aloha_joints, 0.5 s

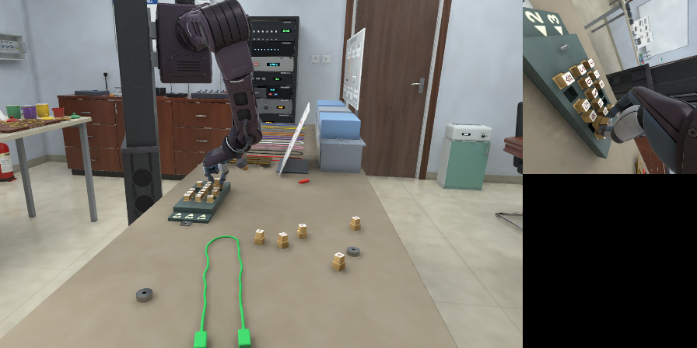R joints 29 91 -100 121 112 -43 -168, 93 -263 52, 16 43 -89, -91 41 3, 3, tips 13 28 105, 13 51 106, 6 37 57, -9 35 50, -18 33 46. Torso joints 752. Base. Camera -74 -1239 359, 28 92 -28, 96 -29 1
[0.513, 1.587, -1.740, 2.109, 1.949, -0.746, -2.924, 0.04, 0.013, 0.028, 0.105, 0.013, 0.051, 0.106, 0.006, 0.037, 0.057, -0.009, 0.035, 0.050, -0.018, 0.033, 0.046, 0.752, 0.000, 0.000, 0.000]

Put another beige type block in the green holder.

[0.513, 1.582, -1.739, 2.107, 1.944, -0.741, -2.920, 0.00, 0.014, 0.034, 0.103, 0.014, 0.045, 0.104, 0.005, 0.037, 0.057, -0.009, 0.035, 0.050, -0.017, 0.033, 0.046, 0.752, 0.000, 0.000, 0.000]
